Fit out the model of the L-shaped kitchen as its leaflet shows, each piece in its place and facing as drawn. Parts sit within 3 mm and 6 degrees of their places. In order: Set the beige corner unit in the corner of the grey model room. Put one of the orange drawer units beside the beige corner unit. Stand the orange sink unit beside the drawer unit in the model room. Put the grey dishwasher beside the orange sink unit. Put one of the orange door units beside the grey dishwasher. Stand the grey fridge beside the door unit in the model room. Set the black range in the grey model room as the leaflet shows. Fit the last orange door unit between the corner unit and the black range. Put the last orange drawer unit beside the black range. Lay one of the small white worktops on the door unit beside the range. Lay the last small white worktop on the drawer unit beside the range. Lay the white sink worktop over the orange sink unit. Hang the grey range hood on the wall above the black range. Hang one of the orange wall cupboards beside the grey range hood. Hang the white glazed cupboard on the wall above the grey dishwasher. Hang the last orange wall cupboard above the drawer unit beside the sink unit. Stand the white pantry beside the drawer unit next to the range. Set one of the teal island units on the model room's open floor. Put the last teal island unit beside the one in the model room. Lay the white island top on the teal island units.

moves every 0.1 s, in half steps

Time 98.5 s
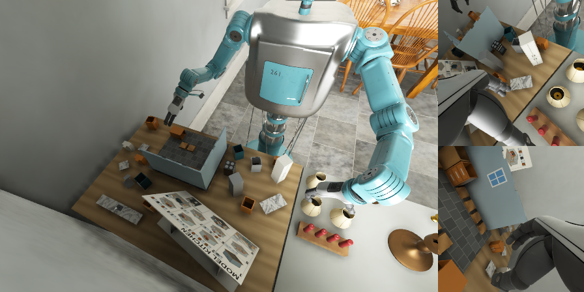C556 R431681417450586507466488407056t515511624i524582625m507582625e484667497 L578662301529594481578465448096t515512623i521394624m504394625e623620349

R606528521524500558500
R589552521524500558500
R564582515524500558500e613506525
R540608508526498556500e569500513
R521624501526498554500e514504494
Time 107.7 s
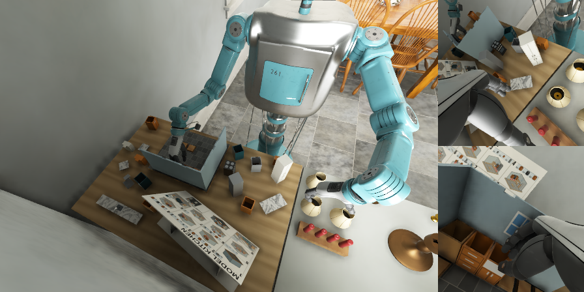C556 R443700367513597480455488412015t515532625i524562626m506562625e483670458 L578662301529594481578465448096t515512623i521394624m504394625e623620349

R502472541
R533444538m500503500
R568420520
R588410503
R596408494
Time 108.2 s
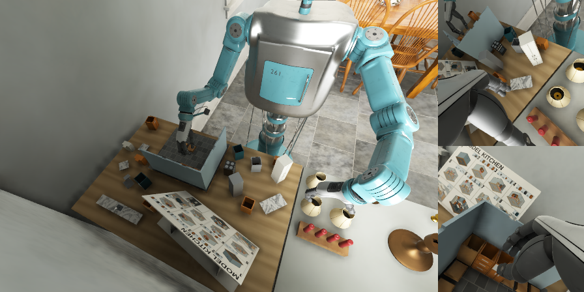C556 R457682373513597480455488412024t515527625i524567626m506566625e486672463 L578662301529594481578465448096t515512623i521394624m504394625e623620349

R602412491e528506460
R607418494e515500462
R615428498499498499500e503496469
R619440505500494500500e496492473
R624454511500488500500e500494475
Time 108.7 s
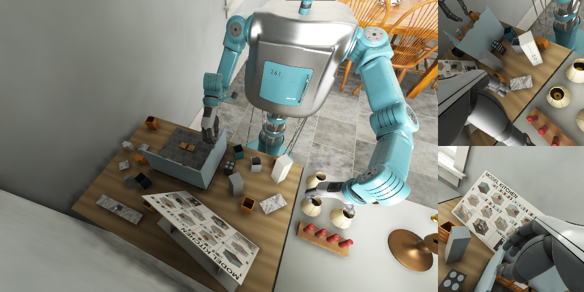C556 R487663372513597480457487411024t515527625i524567626m506566625e489672454 L578662301529594481578465448096t515512623i521394624m504394625e623620349

R629466515499482499500e500494477
R630478517499480499500e506496477
R627490517500478500500e501492476
R622516514499476499500e510502493
R608548508499476499500e523514520
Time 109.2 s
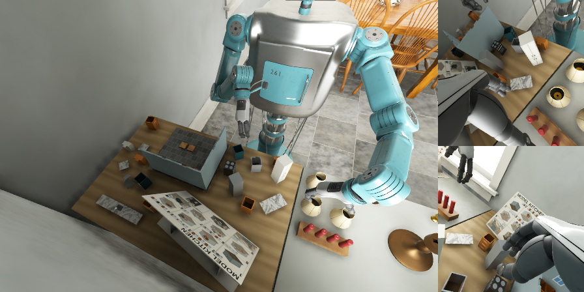C556 R520661376516597481475486404024t515527625i524567626m506566625e490671449 L578662301529594481578465448096t515512623i521394624m504394625e623620349

R576586503499476499500e514520559
R542614500499478499500e496516586
R518632499499480499500e482508589
R507634499499480499500
R504622499499484499500
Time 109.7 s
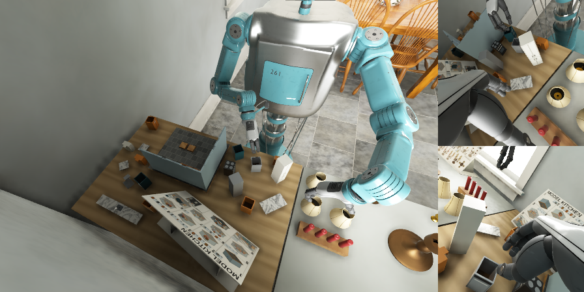C556 R530692376520597484493485401024t515527625i524567626m506566625e489674467 L578662301529594481578465448096t515512623i521394624m504394625e623620349

R504602499497490500500
R503562500
R499522501500498500500
hold
R499500499500500500500
